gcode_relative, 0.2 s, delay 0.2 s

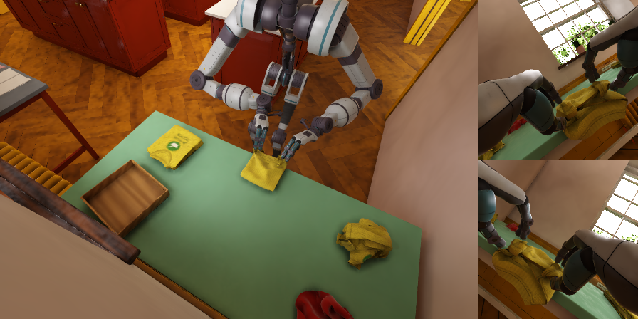R 526 108 53, 69 20 -70, 67 19 71, 38, tips 22 29 153, 30 87 154, 6 87 154. L 520 261 57, 69 -20 -70, -67 20 -71, 36, tips 22 -30 153, 30 -86 155, 6 -86 155. Base. Camera 1232 350 974, -51 -26 -82, -48 88 2

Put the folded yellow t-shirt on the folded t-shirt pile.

T1 G91 G1 X-13.6 Y0.8 Z-0.7 A0.2 B-1.6 C-0.5 S51.6
T2 G91 G1 X-12.1 Y-0.8 Z-0.9 A-0.9 B-1.7 C0.2 S51.1
